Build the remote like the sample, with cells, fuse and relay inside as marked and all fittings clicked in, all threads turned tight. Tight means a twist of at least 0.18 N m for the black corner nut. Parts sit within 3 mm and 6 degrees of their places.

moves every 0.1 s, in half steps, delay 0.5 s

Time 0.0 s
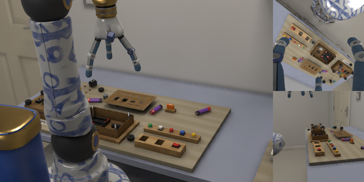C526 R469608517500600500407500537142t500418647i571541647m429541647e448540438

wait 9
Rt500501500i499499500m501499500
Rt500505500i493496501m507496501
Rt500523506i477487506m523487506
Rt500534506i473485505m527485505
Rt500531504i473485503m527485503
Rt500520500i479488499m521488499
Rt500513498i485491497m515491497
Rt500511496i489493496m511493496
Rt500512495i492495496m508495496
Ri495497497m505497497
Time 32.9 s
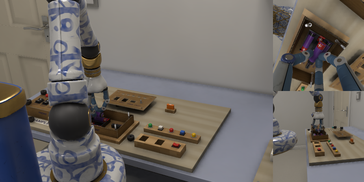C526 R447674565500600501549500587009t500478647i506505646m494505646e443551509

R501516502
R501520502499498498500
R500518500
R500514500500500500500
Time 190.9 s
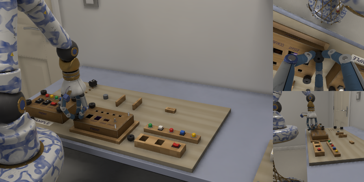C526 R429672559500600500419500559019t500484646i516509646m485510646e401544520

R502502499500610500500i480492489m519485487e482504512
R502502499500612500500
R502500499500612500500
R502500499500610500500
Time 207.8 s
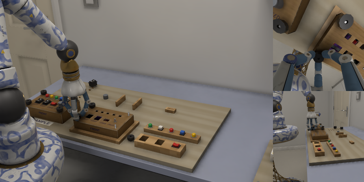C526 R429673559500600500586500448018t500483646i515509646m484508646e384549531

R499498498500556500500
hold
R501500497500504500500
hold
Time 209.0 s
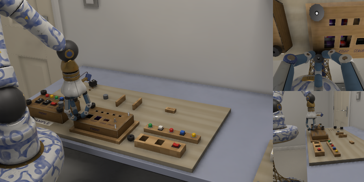C526 R429673560500600500548500413018t500483646i515509646m484508646e378552535

R499500498500506500500
R499500498500542500500
R499498498498572501500e464528526
R499498498498554501500
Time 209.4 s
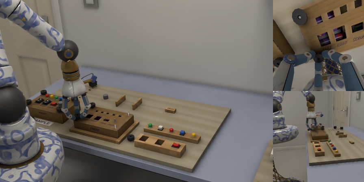C526 R429673560500600500517500401018t500483646i515509646m484508646e375553537

R499500498500520500500
hold
hold
R499498498500542500500
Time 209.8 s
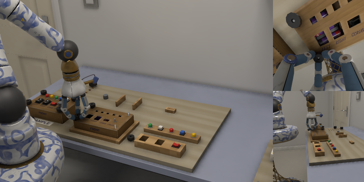C526 R429673559500600501495501400018t500483646i515509646m484508646e374554538

R499498498500578500500
R499500498500558500500
hold
hold
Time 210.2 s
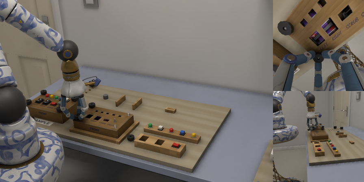C526 R429673559500600500479500402018t500483646i515509646m484508646e370557541

hold
R499498498498506501500t500508497i490496496m511494495
R499498498498510501500t500501500i499500500m501500500
R499498498500506500500t500499500i501500500m499500500
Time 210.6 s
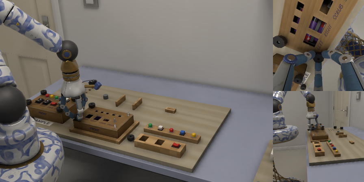C526 R429673559500600501444501417018t500483646i515509646m484508646e366561544

R499496498500494500500t500499499i501501499m499501499
R500494500500456500500t500499499i501501499m498501499
R500492500500414500500t500498500i502502500m498501500
R502492499500396500500t500495499i505503500m496503500
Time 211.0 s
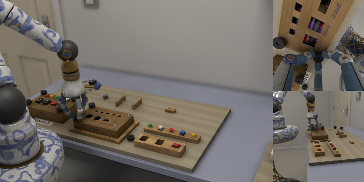C526 R429673559500600500441500419019t500482646i515509646m484508647e366562544

R502496499500394500500t500495500i504503501
R500498500502392499500
R500498500502392499500i502501500
R500498500500394500500i501500500
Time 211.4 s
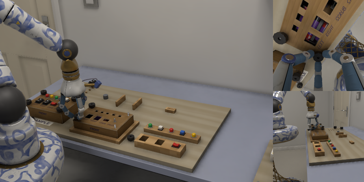C526 R429672559500600500460500408024t500480646i517510646m482510646e367560543

R500500500499394498500e533482478
R500500500500394500500
R500500500500394500500
R503498501500394500500
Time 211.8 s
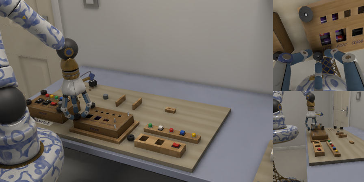C526 R429671559500600500529500404033t500475646i521512646m478512646e376552535

R500500500500392500500
R500502500500392500500
R500504500500394500500
R500506500500394500500
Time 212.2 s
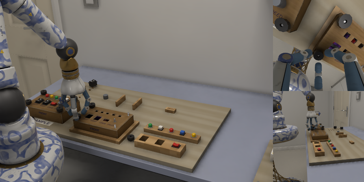C526 R429671559500600500590500456034t500474646i522513646m478512646e385547529

R500506500500400500500
R500504500500438500500
hold
R499500498500498500500
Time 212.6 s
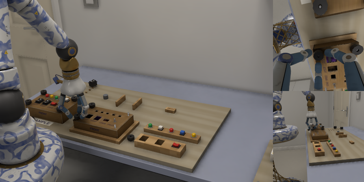C526 R429671559500600500589500545034t500474646i522513646m478512646e391545525

hold
Rt500502500i498499500m502499500
Rt500504500i496498500m504498500
R499500503t500504500
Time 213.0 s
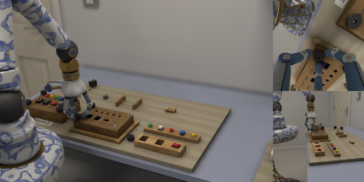C526 R429673559500600500550500586034t500474646i522513646m478512646e395545523

Rt500504500i496498500m504498500
Rt500504500i496498500m504498500
Rt500504500i496498500m504498500
Rt500499500i498499500m504498500
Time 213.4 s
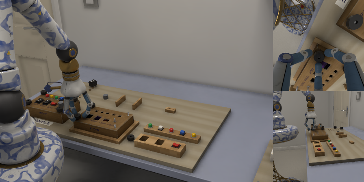C526 R429673559500600500550500586034t500475646i521512646m478512646e395545523

Rt500503499i496497498m504498498
Rt500510496i488493494m511494494
Rt500513495i485491492m514492492
R499498498500504500500
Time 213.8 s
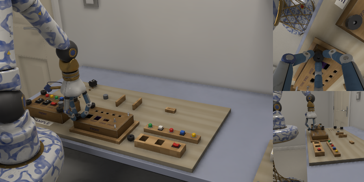C526 R429673559500600500551500586024t500480647i517510647m483510646e395545523

R500498500500528500500e489502506
R500500500500554500500t500510495
R500500500500566500500
R500500500500564500500t500511494i484492491m514490491
R500500500500540500500t500513494i482492490m516489490
R500498500500514500500t500514493i481491489
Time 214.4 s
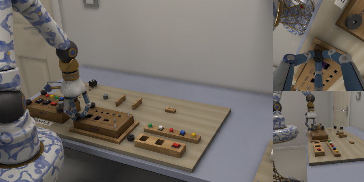C526 R429673559500600500554500584019t500482646i516509646m485509646e395545523

Rm517489489
Ri481491489m517488489
R499500498500506500500t500515493i480491489m518488489
R499500498500542500500i480491488
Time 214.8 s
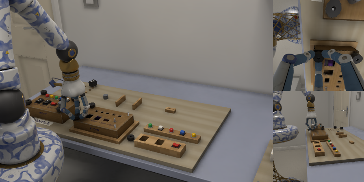C526 R429673559500600500584500555019t500482646i516508646m485509646e392546525

R500498500501574502500
R500498500500556500500
R500498500500520500500
hold
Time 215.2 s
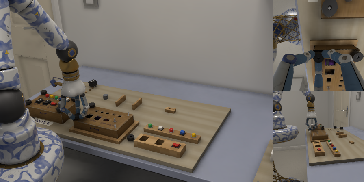C526 R429673560500600500587500549019t500482646i515508646m485509646e392546526

hold
hold
hold
hold
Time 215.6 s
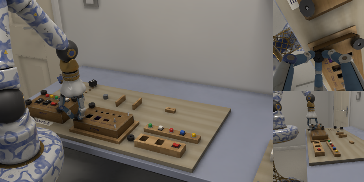C526 R429673560500600500599500514019t500482646i515509646m485509646e390546527

hold
R500498500500542500500e481506508
R500498500500578500500
R500498500500558500500
R499498498
hold
R500498500500500500500
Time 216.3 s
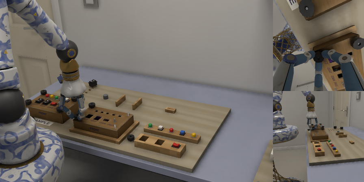C526 R429673560500600500599500514019t500482646i515509646m485509646e390546527

R500498500500508500500
R499500498500542500500t500514493i480491488m518487488
R499500498500572500500
R500498500500554500500
